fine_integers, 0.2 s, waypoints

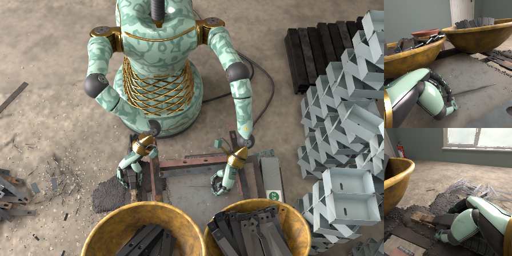R 512 -149 22, 66 7 -75, -4 -99 -12, 23, tips 13 17 104, 18 52 105, 4 53 105. L 557 111 1, -2 -58 -81, -100 3 0, 0, tips 14 -30 90, 17 -42 91, 5 -37 56. Camera 957 -97 1184, -47 13 -87, 17 98 6
51184,-14913,2183,-28470,1167,-10683,2261,1308,1718,10425,1768,5153,10466,414,5324,10503,55719,11131,72,18309,-18883,5900,0,1449,-2969,9012,1687,-4184,9075,519,-3655,5641

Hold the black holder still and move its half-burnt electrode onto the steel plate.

51209,-14946,2067,-28475,1184,-10651,762,1459,3761,9830,1726,3967,9981,414,4632,10212,55701,11128,74,18309,-18881,5895,22,1498,-3235,8915,1711,-3924,8913,514,-3657,5677
